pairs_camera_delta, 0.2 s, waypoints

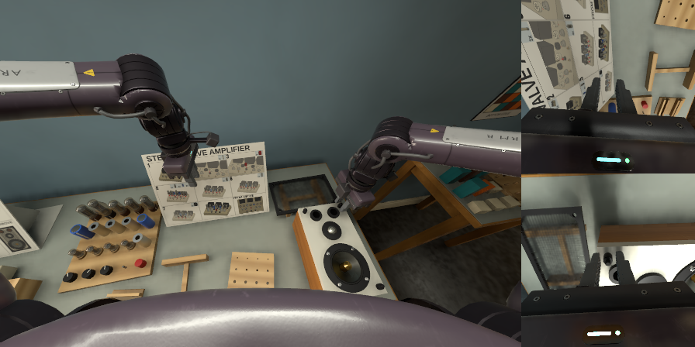R 270 103 581, -1 62 78, 22 76 -61, 23. L -197 16 513, 0 62 79, 0 79 -62, 23. Base. Head 0 52. Camera 1507, 0 -61 -79

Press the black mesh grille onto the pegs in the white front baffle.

R: position x=+0 y=-12 z=-14 rotation rx=+0.1 ry=+0.1 rz=-0.1 | L: position x=+19 y=+5 z=+10 rotation rx=-0.1 ry=-0.4 rz=-0.6 grip=-5 | base forward=+0 left=+0 turn_left=+0.0 | head pan=-0.2 tilt=-0.1
